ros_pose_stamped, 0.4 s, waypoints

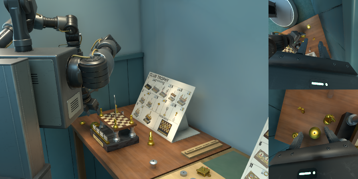R 523 -69 74, 44 -15 -89, -31 -95 0, 74. L 590 40 314, 1 0 -100, 100 7 1, 37. Base. Camera -868 -605 674, 93 20 -30, 19 -98 -4
right_pose: {position: {x: 0.5228, y: -0.0689, z: 0.0744}, orientation: {x: 0.959, y: -0.154, z: 0.234, w: 0.039}}
right_gripper: {position: 0.0738}
left_pose: {position: {x: 0.5901, y: 0.0400, z: 0.3136}, orientation: {x: 0.680, y: 0.733, z: 0.003, w: 0.001}}
left_gripper: {position: 0.0369}
base: {forward: 0.0000, left: 0.0000, turn_left: 0.000}

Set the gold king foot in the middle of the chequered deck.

right_pose: {position: {x: 0.5222, y: -0.0681, z: 0.0224}, orientation: {x: 0.959, y: -0.158, z: 0.234, w: 0.039}}
left_pose: {position: {x: 0.5899, y: 0.0401, z: 0.3129}, orientation: {x: 0.684, y: 0.729, z: 0.003, w: 0.000}}
